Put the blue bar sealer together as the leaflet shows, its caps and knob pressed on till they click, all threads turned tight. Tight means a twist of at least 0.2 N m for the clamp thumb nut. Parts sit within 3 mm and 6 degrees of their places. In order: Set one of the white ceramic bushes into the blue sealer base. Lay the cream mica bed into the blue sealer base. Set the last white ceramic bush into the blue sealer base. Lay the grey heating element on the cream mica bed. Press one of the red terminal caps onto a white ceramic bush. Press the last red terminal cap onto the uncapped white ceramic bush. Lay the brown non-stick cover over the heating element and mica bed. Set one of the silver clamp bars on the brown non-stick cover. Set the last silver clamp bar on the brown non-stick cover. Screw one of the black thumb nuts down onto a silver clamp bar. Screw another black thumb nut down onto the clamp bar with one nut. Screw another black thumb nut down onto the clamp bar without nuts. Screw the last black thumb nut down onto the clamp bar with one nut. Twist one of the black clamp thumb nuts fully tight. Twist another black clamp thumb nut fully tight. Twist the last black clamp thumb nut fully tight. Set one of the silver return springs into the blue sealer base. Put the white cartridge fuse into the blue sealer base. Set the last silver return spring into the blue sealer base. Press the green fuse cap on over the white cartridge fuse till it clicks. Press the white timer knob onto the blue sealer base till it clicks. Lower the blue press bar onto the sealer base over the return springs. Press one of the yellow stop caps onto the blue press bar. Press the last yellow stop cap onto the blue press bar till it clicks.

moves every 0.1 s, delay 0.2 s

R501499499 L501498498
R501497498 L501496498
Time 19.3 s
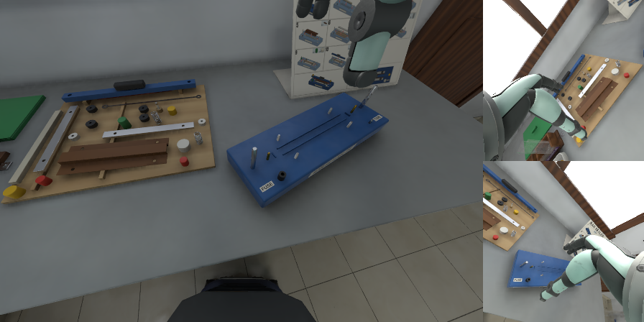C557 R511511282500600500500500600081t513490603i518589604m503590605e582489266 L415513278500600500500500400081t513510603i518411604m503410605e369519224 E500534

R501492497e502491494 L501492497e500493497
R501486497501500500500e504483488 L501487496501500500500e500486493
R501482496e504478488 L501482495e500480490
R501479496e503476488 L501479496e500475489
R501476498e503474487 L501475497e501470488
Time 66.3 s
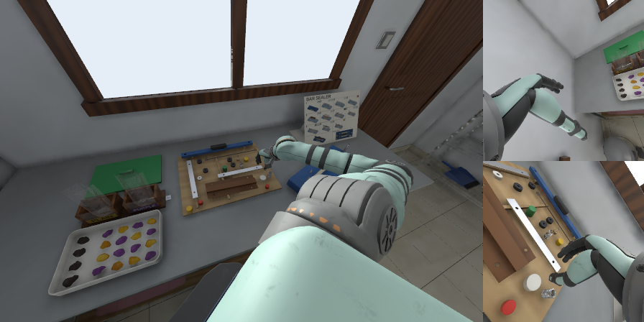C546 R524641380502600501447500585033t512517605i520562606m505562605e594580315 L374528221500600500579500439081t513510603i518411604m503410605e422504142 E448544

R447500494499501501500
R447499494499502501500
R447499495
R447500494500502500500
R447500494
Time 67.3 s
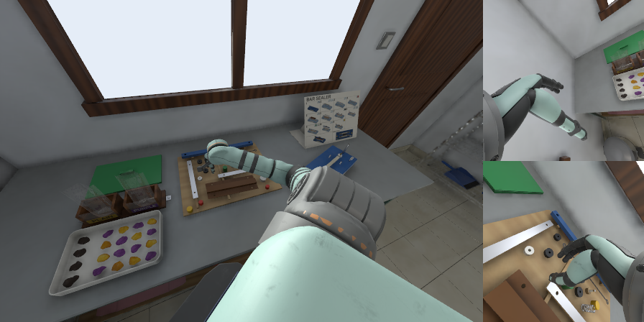C546 R464643374501600500453501589033t512517605i520562606m505562605e549605333 L374529221500600500579500439081t513510603i518411604m503410605e422504141 E448544

R482510497
R495509499
R501506500
hold
hold
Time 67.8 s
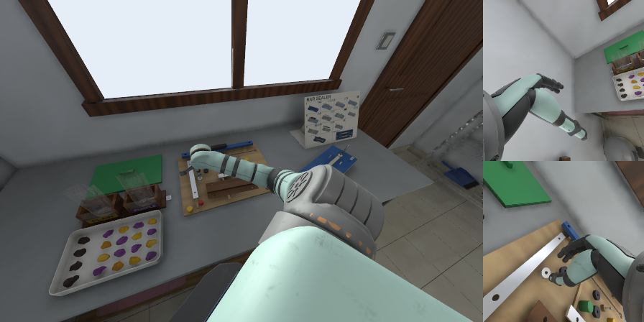C546 R452648373500600500454500589033t512517605i520562606m505562605e534609332 L374529221500600500579500439081t513510603i518411604m503410605e422504141 E448544

hold
R501499499
hold
R502499499
R503499499
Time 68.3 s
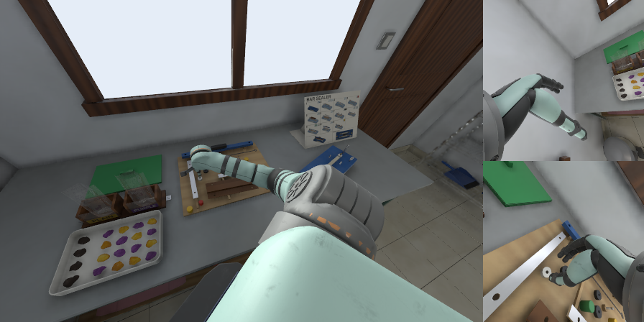C546 R452649372500600500454500589033t512517605i520562606m505562605e534609332 L374529221500600500579500439081t513510603i518411604m503410605e422504141 E448544

hold
hold
hold
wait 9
R501504500
R501511500
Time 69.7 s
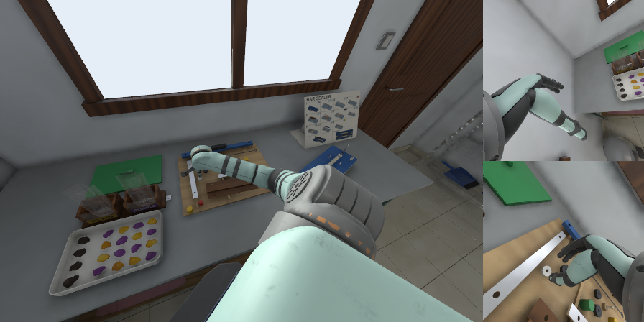C546 R452649372500600500454500589033t512517605i520562606m505562605e535609332 L374528221500600500579500439081t513510603i518411604m503410605e422504141 E448544

R501517499
R500520499
R500516499
R501509499
R501504499
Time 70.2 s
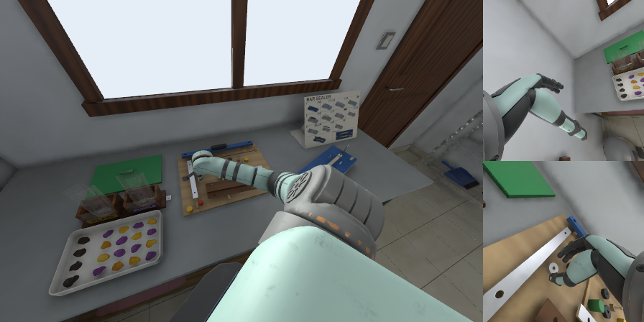C546 R452656372500600500454500589033t512517605i520562606m505562605e534611330 L374528221500600500579500439081t513510603i518411604m503410605e422504141 E448544

hold
hold
R501499500i500500499
hold
hold
hold
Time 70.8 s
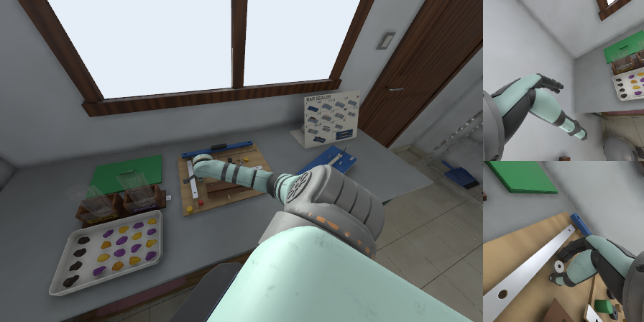C546 R452659372500600500454500589033t513517605i520562605m505562605e534611329 L374529221500600500579500439081t513510603i518411604m503410605e422504141 E448544

hold
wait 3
Rt500505500i500497501m500496500
Rt500506500m500495500
Ri500496500m500495500
Rt500506500i500494500m500495500
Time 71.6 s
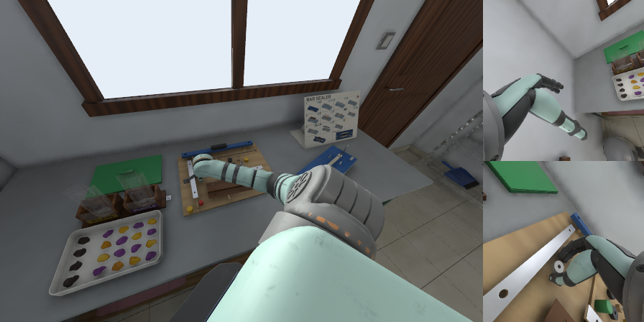C546 R452659372500600500454500589030t513518605i520561605m505561605e534611329 L374528221500600500579500439081t513510603i518411604m503410605e422504141 E448544

Rt500505500i500494500m500495500
Rt500505500i500495500m500495500
Rt500506500i500494500m500495500
Rt500501500m500499500
Rt500506498i499497499m500498499
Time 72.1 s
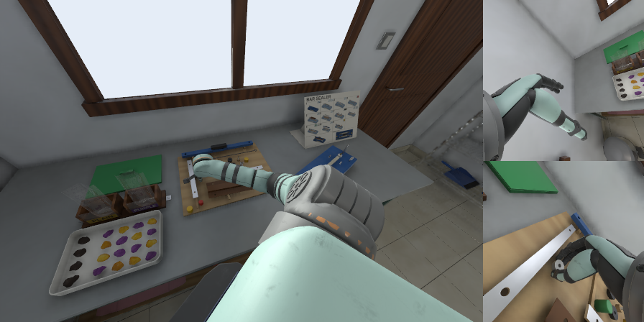C546 R452659372500600500454500589017t513524605i520554606m505554606e534611330 L374529221500600500579500439081t513510603i518411604m503410605e422504142 E448544

Rt501507497
R501497500t501510498i499496499m500496499
R501491500t501509498
R505484499m500496499
R514476498500499500500
